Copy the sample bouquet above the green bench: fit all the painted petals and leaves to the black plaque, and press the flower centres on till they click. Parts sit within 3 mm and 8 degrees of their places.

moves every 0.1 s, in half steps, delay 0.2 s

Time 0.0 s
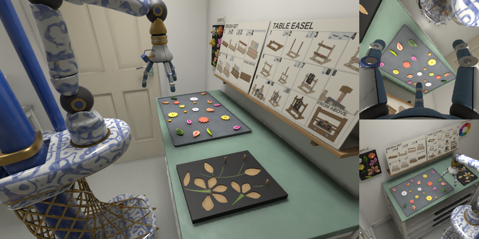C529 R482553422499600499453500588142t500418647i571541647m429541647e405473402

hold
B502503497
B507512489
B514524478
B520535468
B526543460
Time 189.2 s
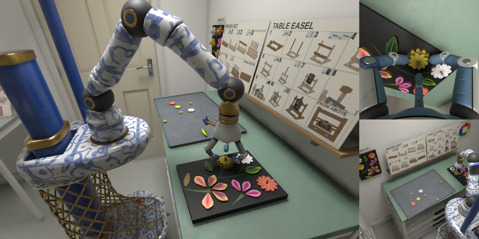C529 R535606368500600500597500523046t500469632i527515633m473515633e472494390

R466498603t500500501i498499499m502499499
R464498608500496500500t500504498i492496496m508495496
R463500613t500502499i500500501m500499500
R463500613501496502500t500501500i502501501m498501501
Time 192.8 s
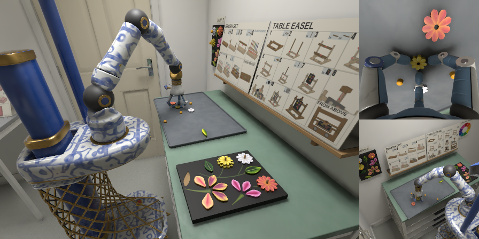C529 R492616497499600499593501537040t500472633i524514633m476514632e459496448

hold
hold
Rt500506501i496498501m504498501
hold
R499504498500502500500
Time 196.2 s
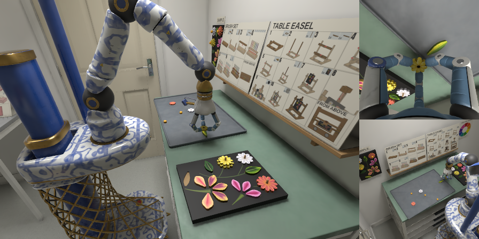C529 R523602404499600500585500552029t500477632i519511632m481511632e462485404

R530500409500496500500i487490491m512490491
R527500419497496499500
R524502430497496499500
R519504440
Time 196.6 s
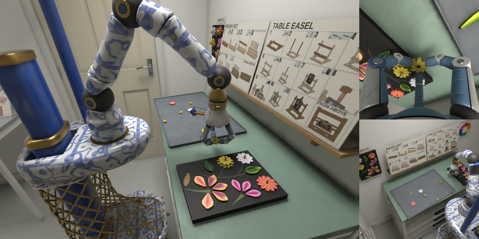C529 R531602379499600501583500556029t500477632i519511632m481511631e468490392

R514506455499498498500
R510506469
R506508481
R503508490
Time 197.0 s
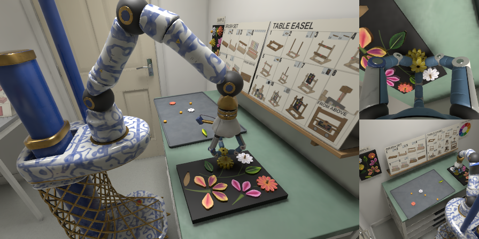C529 R535603368499600500582500558029t500476632i519511632m481510631e471493388

R501506497
R500504500
hold
Rt500511494i488490491
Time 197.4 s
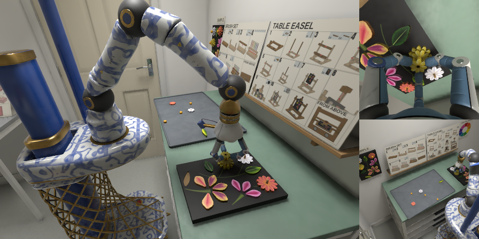C529 R536605366500600500582500558029t500476632i519511632m481510631e472494386

hold
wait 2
R501506504
R502510506499498503500
R501512504
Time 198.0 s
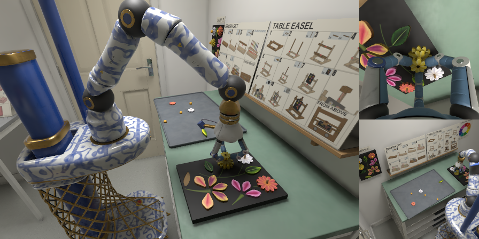C529 R535605366500600500582500558029t500476632i519511632m481510631e472494386

R501510502500500500500
R500510500
R500510500
R500508500
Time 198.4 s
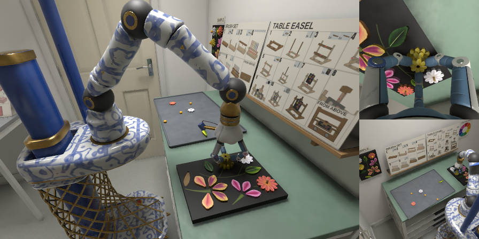C529 R536608366499600499581501559029t500476632i519510632m481510631e474496387

R500506500
R500506500
hold
hold
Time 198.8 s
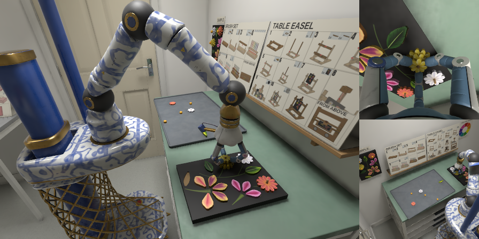C529 R536610366499600499581501558029t500476632i519510632m481510631e474496386

Rt500508496i491492494m509492494
Rt500503498i497497498m503497498
Rt500499500i501500500m499500500
Rt500499500i501501500m499501500
Rt500498500i502501500m498501500
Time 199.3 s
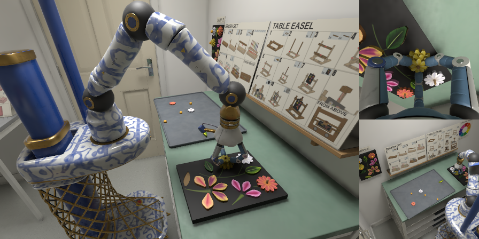C529 R536610366499600499581501558029t500476632i519510632m481510632e475497386

Rt500497500i502501500m498501500
Rt500496500i503502500m497502500
hold
Rt500499500
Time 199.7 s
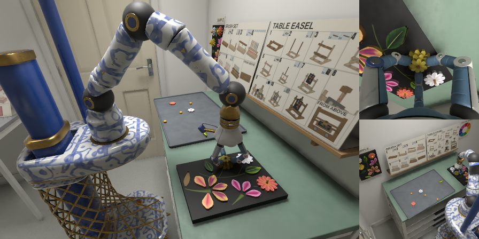C529 R536610366499600499581501558035t500473632i522512632m478512632e475497386

Rt500497502
Rt500500501i497499499m503499499
Rt500504499i493497497m507497497
Rt500501500i502501501m498502501
hold
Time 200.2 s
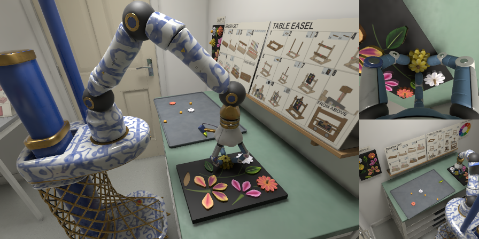C529 R536610366499600499581501558037t500471633i522512631m478512631e474497386

Ri505503502
Rm498501501
hold
Rt500499500i502501501
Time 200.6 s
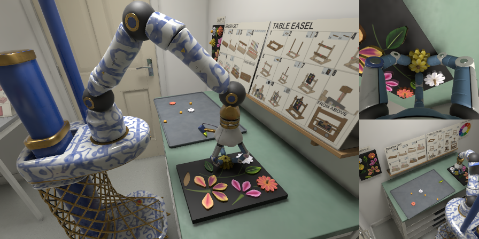C529 R536610366499600499581501558040t500472632i524514632m475514632e474497386

R500498500i501500501
Rt500499501
hold
Ri499500500
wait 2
R496488508t500498500i502501500m498501500
R492478520
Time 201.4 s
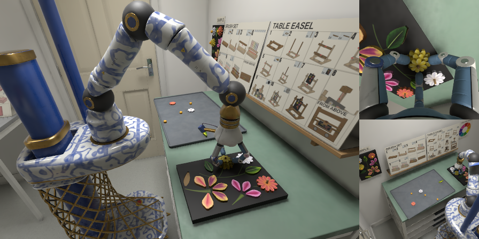C529 R536610366499600499581501558042t500471633i525514633m475514633e474497386

R485480541
R480488558
R472494578
R467498592
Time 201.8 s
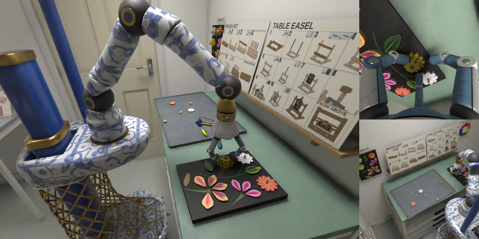C529 R533606373499600499581501558046t500469633i527515633m473515633e472493389

R464500602501498502500
R462500609
R461500611
R459500612
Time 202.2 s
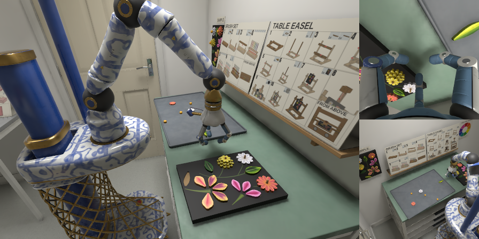C529 R526606393499600499581501559046t500469633i527515633m473515633e467488398

R459500612
R461500611
R461500611502498499500
R461498611
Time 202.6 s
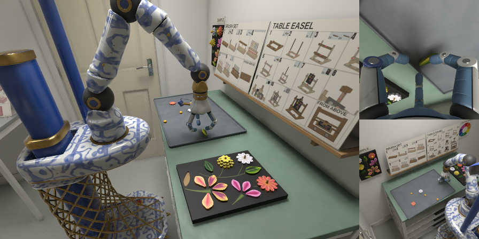C529 R517606418499600499581501559046t500469633i527515633m473515633e461484408

R459498612501498502500
R459500612
R459500612
R460500609
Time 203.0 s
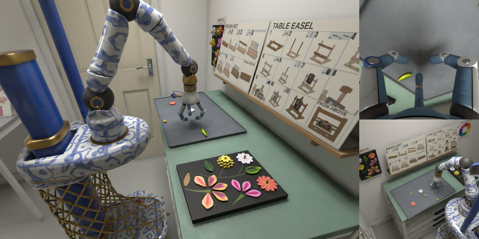C529 R508606443500600498580501560046t500469633i527515633m473515633e458483418

R461500611
R461500613503498501500
R459500612
R460498609
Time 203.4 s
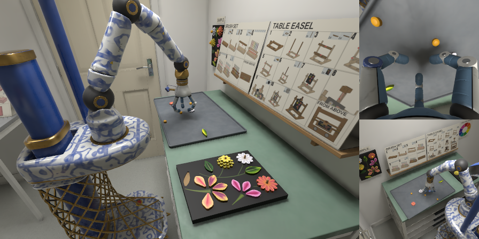C529 R499606467499600498580502560046t500469633i527515633m473515633e456485428

R462498604
R463500600
R466500590502498499500
R470500578
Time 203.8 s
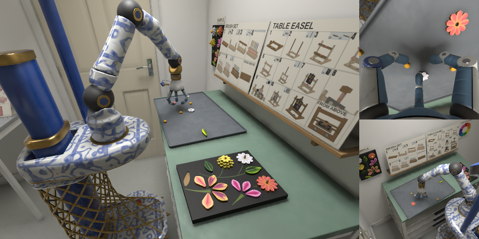C529 R491606491499600498579502561046t500469633i527515633m473515633e455489439

R476504566
R481508555
R485512541
R490514527
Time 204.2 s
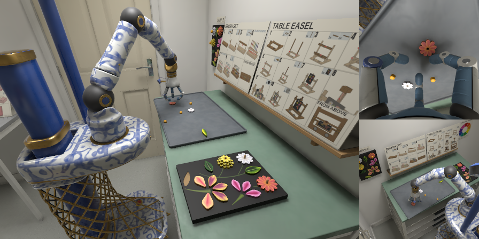C529 R484607509499600498579501561046t500469633i527515633m473515633e454495451

R496514512
R499510504
R500506500
R500504500
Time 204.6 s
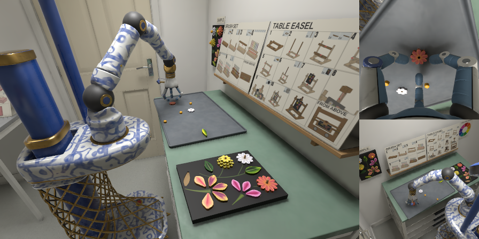C529 R483609513499600499579501561046t500469633i527515633m473515633e455497454

hold
R500502500
hold
hold
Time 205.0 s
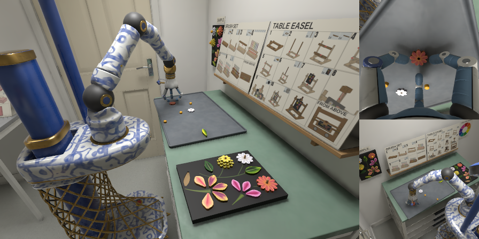C529 R483610513499600499579501561046t500469633i527515633m473515633e455498454

hold
R499504498500496500500
R497512499502492499500
R498522501502494499500
R500528500
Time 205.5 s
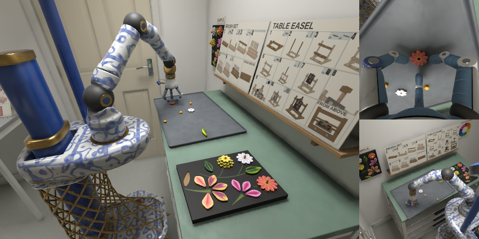C529 R483611513500600499578501562046t500469633i527515633m473515633e455498454

R502526499500498500500
R499520498
R500510500
hold
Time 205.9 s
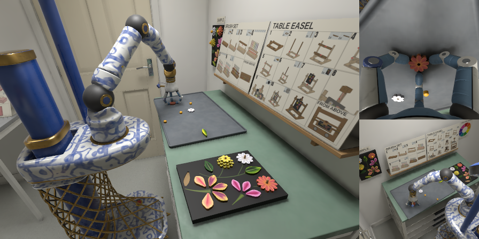C529 R483617513500600500576501565046t500469633i527515633m473515633e457501456

hold
Rt500504500i495498500m504498500
hold
Ri496498500m504498500
Rt500505500i496497500m504498500
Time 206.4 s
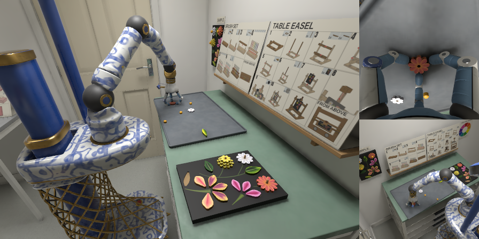C529 R483617513500600500576500565044t500470633i526515633m474515632e457501456

Ri496497500m504498500
Rt500501499i497498499m503498499
Rt500505496i491495494m509495494
Rt500510494i485491490m515492490
Rt500511494i484491490m515492490
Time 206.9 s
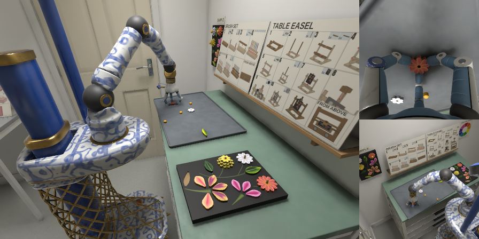C529 R483617513500600500576500565036t500474633i522513633m477513633e457501456

Rm515492491
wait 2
R499484498
R502466495
R507452483
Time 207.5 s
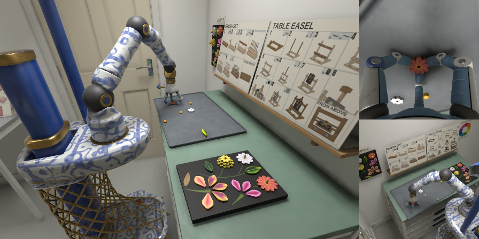C529 R483618513500600500576500565035t500474632i521512632m478512631e457501456

R515446465
R529454437
R541470411
R548486396
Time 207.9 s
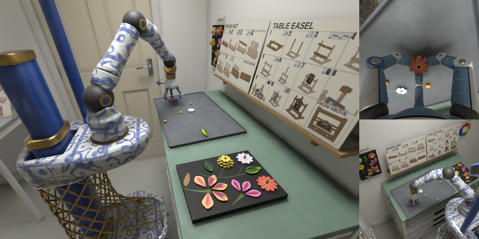C529 R485608509500600500576500565035t500474632i521512632m478512631e455495451

R550496389
R551500387498498501500
R553500386
R553502386
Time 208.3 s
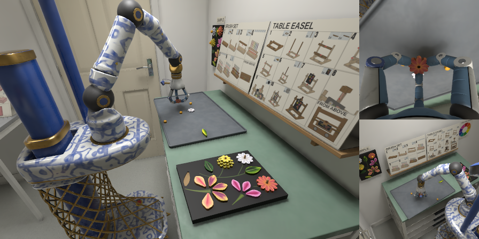C529 R494604487500600500576500565035t500474632i521512632m478512631e456488437

R552500388
R552500388
R551500387497498499500
R551500387
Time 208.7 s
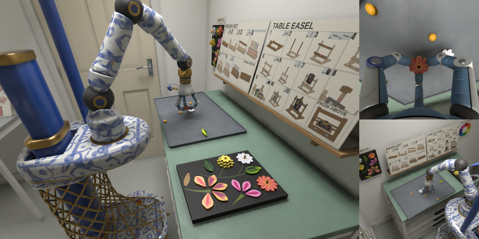C529 R506604462499600500575500566035t500474632i521512632m478512631e459485426

R551500387
R553500386
R552498388
R551498387
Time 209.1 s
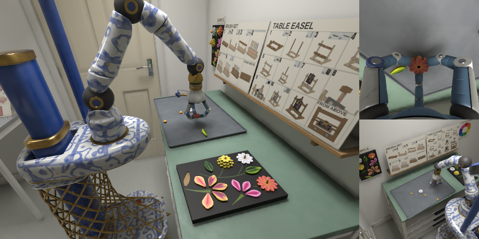C529 R519604434499600500575500567035t500474632i521512632m478512631e463486413

R551500387500498500500
R551500387
R551500387497500499500
R551498387497500499500
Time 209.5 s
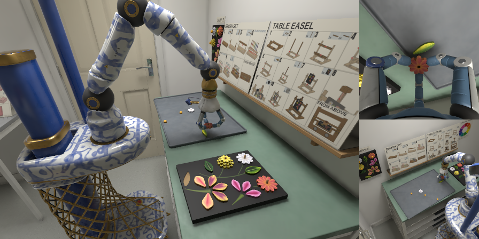C529 R529604412499600500574500567035t500474632i521512632m478512631e467488405

R552498388
R552500388499498498500
R551500387
R550500389
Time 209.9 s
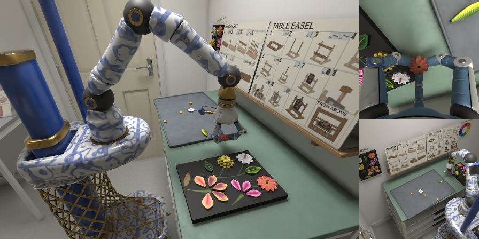C529 R540604388499600500574501568035t500474632i521512632m478512631e474494395

R550500394
R545498404
R540500414
R534502427
